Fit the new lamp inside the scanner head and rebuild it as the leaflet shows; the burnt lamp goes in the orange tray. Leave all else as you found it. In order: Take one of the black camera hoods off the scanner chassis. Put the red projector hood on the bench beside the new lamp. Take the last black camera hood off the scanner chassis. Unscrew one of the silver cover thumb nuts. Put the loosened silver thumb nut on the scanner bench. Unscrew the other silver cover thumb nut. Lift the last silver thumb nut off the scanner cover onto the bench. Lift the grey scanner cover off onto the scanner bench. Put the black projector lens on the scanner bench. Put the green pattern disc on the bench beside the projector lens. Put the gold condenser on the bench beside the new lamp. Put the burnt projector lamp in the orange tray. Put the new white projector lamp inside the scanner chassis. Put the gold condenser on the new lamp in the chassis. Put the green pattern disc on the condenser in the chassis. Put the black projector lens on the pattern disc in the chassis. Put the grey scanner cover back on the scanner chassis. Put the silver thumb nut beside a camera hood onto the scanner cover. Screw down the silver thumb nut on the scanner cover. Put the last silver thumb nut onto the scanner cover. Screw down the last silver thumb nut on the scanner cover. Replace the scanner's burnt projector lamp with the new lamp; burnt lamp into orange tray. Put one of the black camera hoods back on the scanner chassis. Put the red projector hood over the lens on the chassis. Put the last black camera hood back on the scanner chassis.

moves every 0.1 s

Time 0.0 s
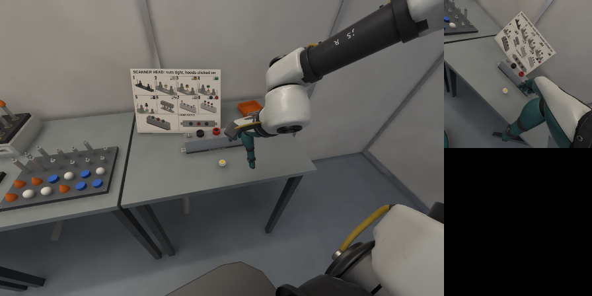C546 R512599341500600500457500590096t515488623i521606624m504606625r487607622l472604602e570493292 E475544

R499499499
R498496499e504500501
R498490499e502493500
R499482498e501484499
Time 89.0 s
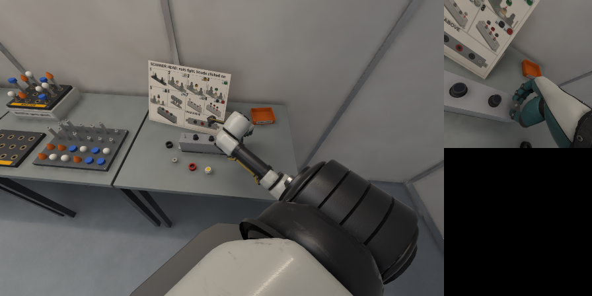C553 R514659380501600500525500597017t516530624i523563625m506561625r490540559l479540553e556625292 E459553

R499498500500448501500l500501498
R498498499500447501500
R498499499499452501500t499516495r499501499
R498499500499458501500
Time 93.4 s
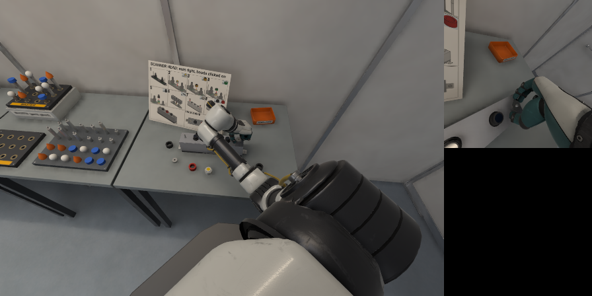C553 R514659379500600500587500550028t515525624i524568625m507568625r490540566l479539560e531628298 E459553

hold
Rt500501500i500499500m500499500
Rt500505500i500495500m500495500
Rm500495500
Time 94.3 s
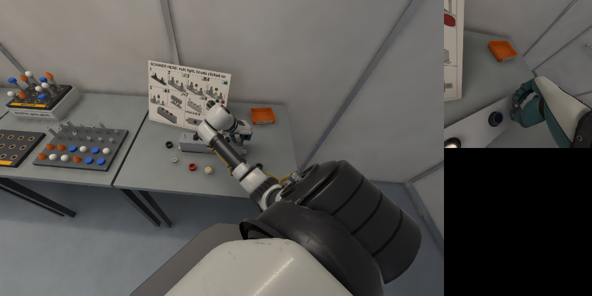C553 R514659379500600500587500549019t515529624i524563625m506562625r490540566l479539559e531628298 E459553

Rt502518495i499492498m500493497r500500497l501500497
R500498499500487500500m500492497r500500497
R500498500500466500500i498492497r500500497l501501497
R500498500500452500500r500500497
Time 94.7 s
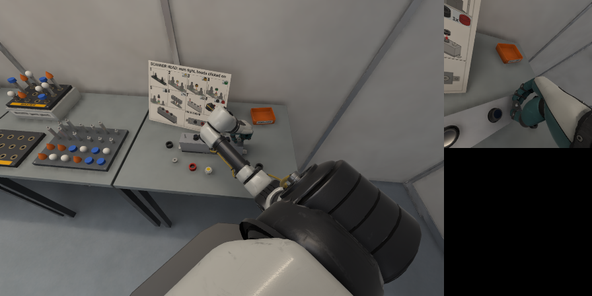C553 R515659379500600499574500567017t515530624i524562625m506562625r490540562l479539556e537629295 E459553

R500498499501448500500t501517495r500500497l500500498
R499498499501447500500i499492498r500500497l500500498
R499498500500447500500
R499498500499447501500t500517495r500501498l500501498
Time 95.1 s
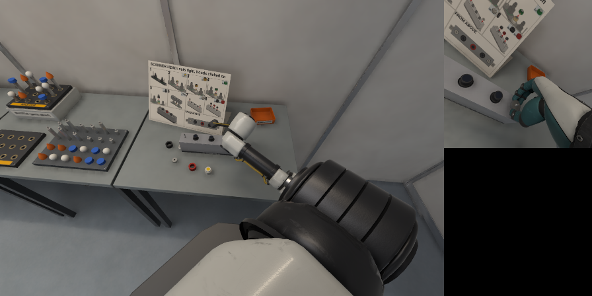C553 R514659380501600500508500600017t516530624i524562625m506561625r490540558l479540553e563621293 E459553

R498498499499448501500
R498499499500451501500
R498499499500457501500t499516495r499501499l500501499
R498498499499461501500
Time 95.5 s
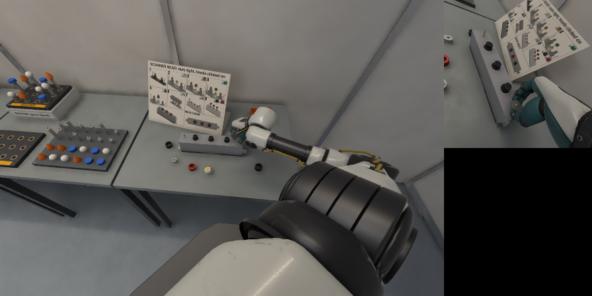C553 R514659379501600500441500581017t515531624i524563625m506562625r490541557l479541552e583598302 E459553

R499498499499465501500
R499499500500468500500t502516495r500502499
R499499500500468500500
R499498499499468500500
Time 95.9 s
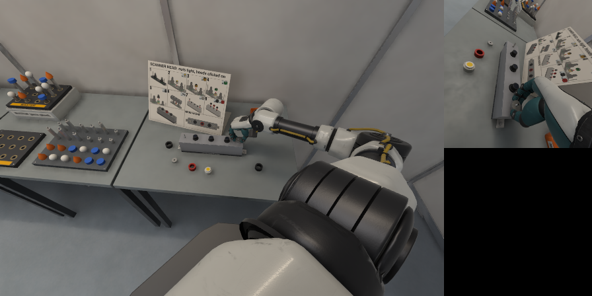C553 R514659379500600500410500544017t515530624i524562625m506562625r490543556l478541551e584589310 E459553

R500499499499467500500
R500499499500464500500
R500499499500459500500
R500499499499454500500
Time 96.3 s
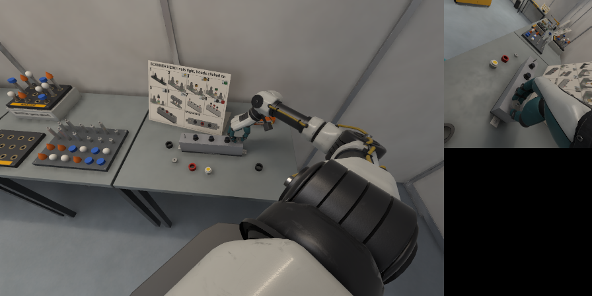C553 R514659379500600500400500493017t515531624i524563625m506562625r490543556l478541551e575596314 E459553

R499499498499450500500
R499498498500453500500
R499498498500470499500
hold
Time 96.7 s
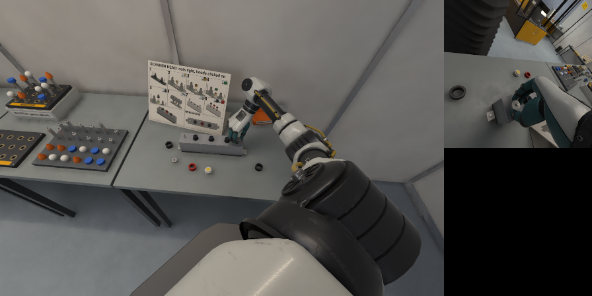C553 R514659379499600500422499437017t515530624i524562625m506562625r490543556l478541551e554604321 E459553

Rt499516495
hold
Rt499512497i499494498m500495498
R500496498500504499500t501504499i500499499m500499499
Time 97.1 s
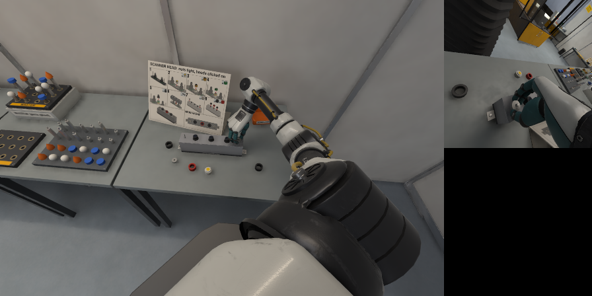C553 R514659379500600500423500436017t514530624i524562625m506561625r490543556l478541551e553604322 E459553

R501495499500510499500t501499500i500502500m500501500
R501495499501527500500t501497500i500504500m500503500
R501496499501542500500t501496500i500505500m500504500
R501497498501547500500
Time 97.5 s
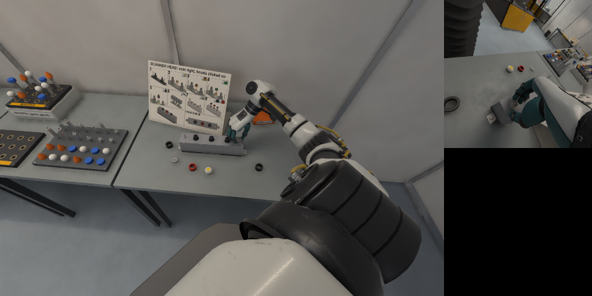C553 R514658379501600500406501467024t515526625i524566625m506565625r490543556l478541551e567600317 E459553

R500498499501545500500t500499500m500503500
R499498499501542501500m500502500r500499502l500499504
R498499499501537501500r500498506l500499503
R497499499501533501500r500499504l501498506
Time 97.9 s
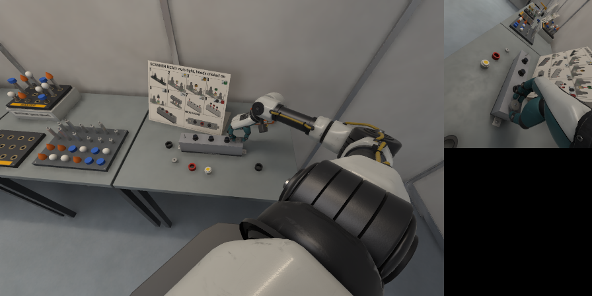C553 R514658379501600500404501527028t515525625i524568625m506568625r490542559l478541554e582589312 E459553

R498499499501531501500r500497504l501499504
R498499499500531500500r500498503l500500503
R498498499500531500500r500499503l500500502
R498498499501533500500
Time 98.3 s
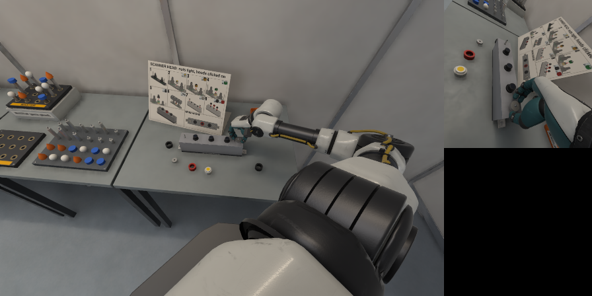C553 R514658379500600499425501566028t515525625i524568625m506568625r490539563l478540558e586590307 E459553

R499499499501537500500r500500502
R499499499501542500500r500501502
R499499500501548500500
R499499500500553500500l500500501
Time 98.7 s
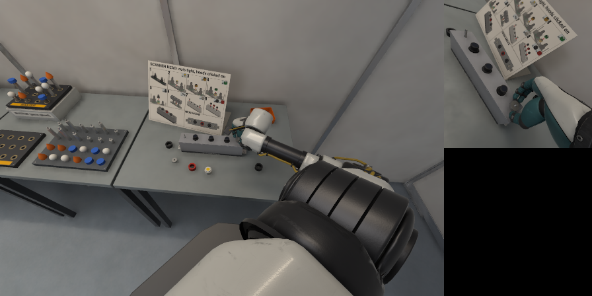C553 R514657379500600500475500597028t515525625i524568625m506568625r490540566l478539559e576610297 E459553

R499499500500556500500
R499499499500557499500
R498500499499556499500
R498500499499555499500
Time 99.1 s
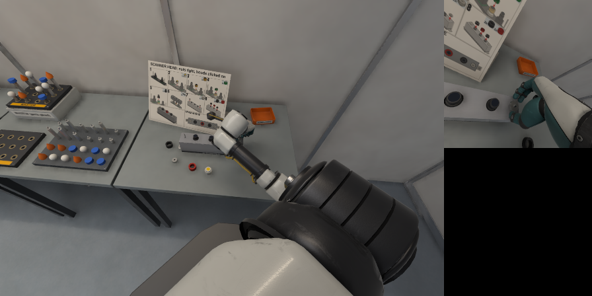C553 R515657380499600501553500585028t515525625i524568625m506568625r490540566l478539560e547627293 E459553

R498501499499545499500
R498502499499530499500
R499502499500516499500
R500500498500506499500
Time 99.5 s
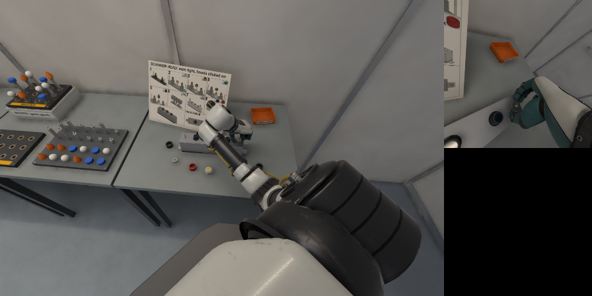C553 R514658379500600500586500551028t515525625i524568625m506568625r490540566l478539560e532628298 E459553

hold
hold
Rt500503500i500498500m500497500
Rt500506500i500496500m500495500
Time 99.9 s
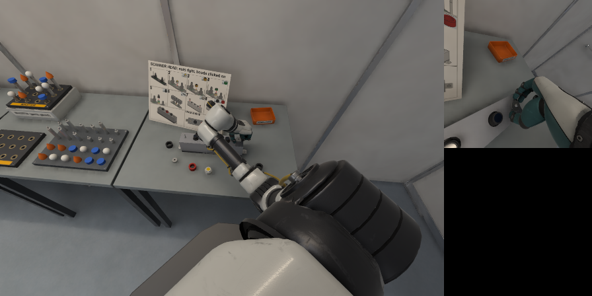C553 R514659379500600500587500550027t515526625i524568625m506568625r490540566l478539560e531628298 E459553

Ri500496500m500495500
Rt500500499i500496500m500495500
Rt500499499i500496500m500494499
Rt500502499i499500500m500499499
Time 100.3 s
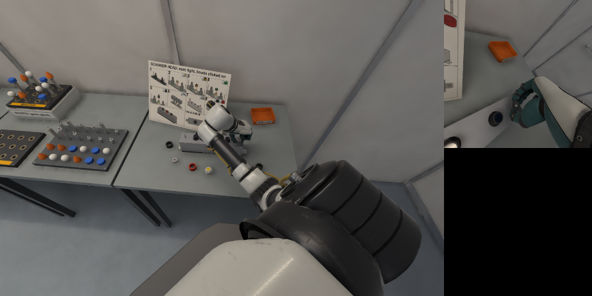C553 R514659379500600500587500550021t515527624i524563625m506562626r490540566l478539560e531628298 E459553

Rt501510498i499498499m500497498r500500499l501500499
Rt501517496i499495498m500495497r500500497l501500497
Rt502519495i499493498m500492497
R500498500500485500500r500500497l501500497
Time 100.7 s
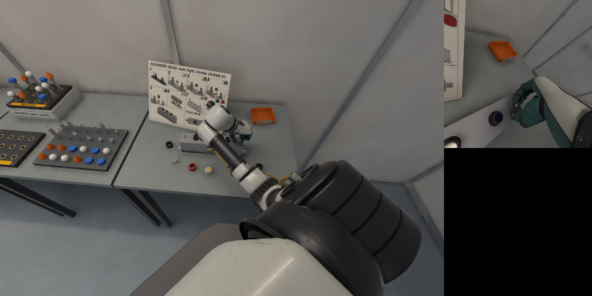C553 R514659379500600500587500550018t515530624i524563625m506562625r490540564l479539557e531628298 E459553

R500498500500465500500i499493498r500500497
R500498500500452500500r500500497l500500498
R500498500500448500500t501517495r500500497l500500498
R499498500500447500500
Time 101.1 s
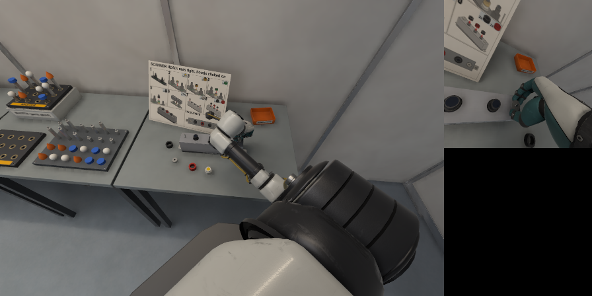C553 R514659380500600500543500590017t516530624i524563625m506561625r490540560l479539555e549627293 E459553

R499498500500447500500t500517495r500501497l500501498
R499498500500447501500
R498499499500447501500
R498498499499451501500t499517495r499501498l500501498
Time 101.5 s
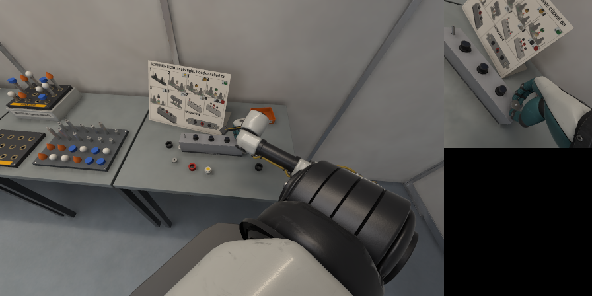C553 R514659379501600500468500595017t517530624i524563625m506561625r490541558l479540553e577609297 E459553

R498498499499457501500
R498499499500461501500
R498499499500465501500t499516495r500502499
R499499499499468500500
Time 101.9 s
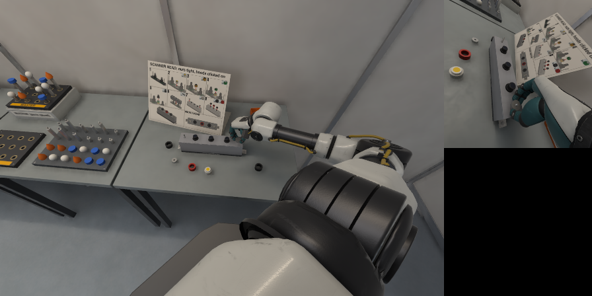C553 R514659379500600500421500562017t515531624i524563625m506562625r490542556l478541551e585591307 E459553

R499499500499469500500
R499499500500467500500
R499498499500467500500
R500499499499464500500
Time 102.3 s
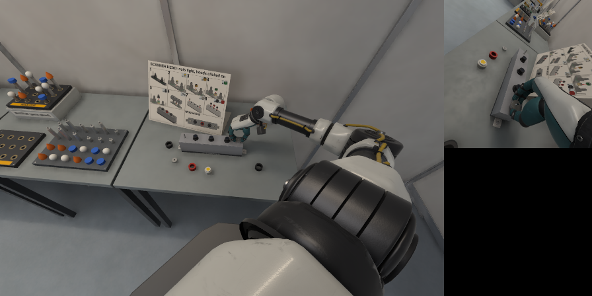C553 R514658379500600501402500520017t515531624i524563625m506562625r490543556l478541551e581591312 E459553

R500499499499458500500
R499499499500453500500
R499499499500450500500
R499498498499455499500
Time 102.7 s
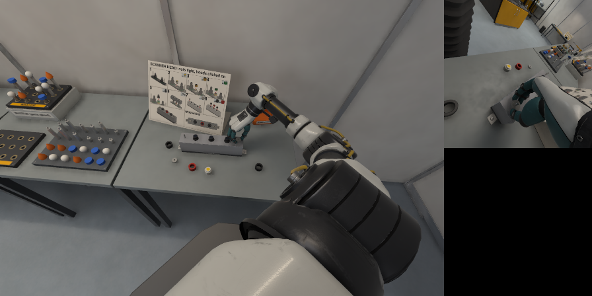C553 R514659379499600501410500457017t515531624i524563625m506562625r490543556l478541551e562602319 E459553

R499498498499472499500
hold
hold
R501496498501503499500t500514496m499493497
